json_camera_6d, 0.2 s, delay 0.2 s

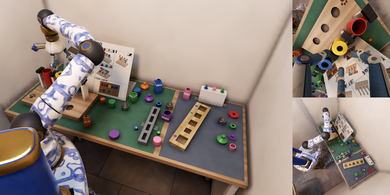R -446 -169 1118, -4 71 70, 16 -69 71, 58, tips 0 -40 146, 30 17 146, -30 17 146. Base. Camera 838, 5 -75 -66
{"arm": {"position": [-0.446, -0.169, 1.118], "rotation": [-0.986, -0.142, 0.089, 0.163, -0.688, 0.707], "gripper": 0.058, "thumb": [0.000, -0.040, 0.146], "index": [0.030, 0.017, 0.146], "middle": [-0.030, 0.017, 0.146]}, "base": [0.000, 0.000, 0.000]}

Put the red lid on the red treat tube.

{"arm": {"position": [-0.445, -0.169, 1.118], "rotation": [-0.986, -0.143, 0.089, 0.163, -0.688, 0.707], "gripper": 0.066, "thumb": [0.000, -0.041, 0.147], "index": [0.036, 0.020, 0.146], "middle": [-0.036, 0.020, 0.147]}, "base": [-0.012, -0.034, -0.048]}
